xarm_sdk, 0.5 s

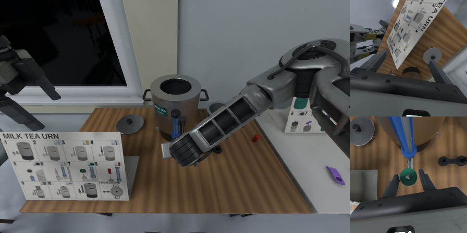R 367 0 165, 52 11 -85, 21 -98 0, 51. L 343 332 390, 0 -1 -100, 94 35 0, 110. Base. Head 0 45. Camera 121 1 586, 71 1 -71, 1 -100 0
right.set_servo_cartesian([366.9, -0.2, 164.8, 179.7, -32.0, 12.2])
right.set_gripper_position(395)
left.set_servo_cartesian([343.4, 331.6, 389.6, -179.8, 0.3, 110.3])
left.set_gripper_position(850)
base.move(0.0, 0.0, 0.0)
head.move(0.4, 45.0)

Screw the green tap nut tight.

right.set_servo_cartesian([367.4, -1.0, 165.2, 179.5, -31.8, 56.3])
right.set_gripper_position(210)
left.set_servo_cartesian([343.5, 331.4, 389.8, -179.9, 0.2, 110.3])
head.move(0.3, 44.9)
